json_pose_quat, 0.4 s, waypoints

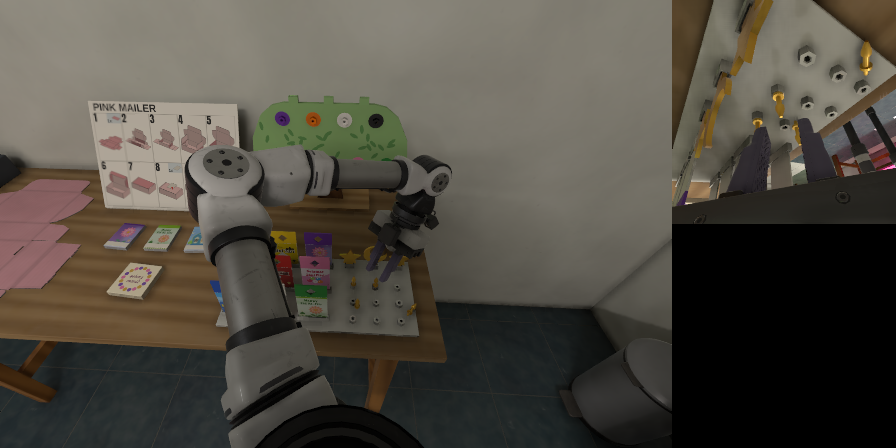R 638 -78 832, -35 36 -87, -73 -68 1, 28. Base. Camera 252 2 1341, 72 2 -69, 3 -100 0
{"arm": {"position": [0.638, -0.078, 0.832], "rotation": [0.100, -0.885, 0.386, 0.239], "gripper": 0.028}, "base": [0.000, 0.000, 0.000]}

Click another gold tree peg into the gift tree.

{"arm": {"position": [0.639, -0.078, 0.801], "rotation": [0.103, -0.886, 0.385, 0.237]}}
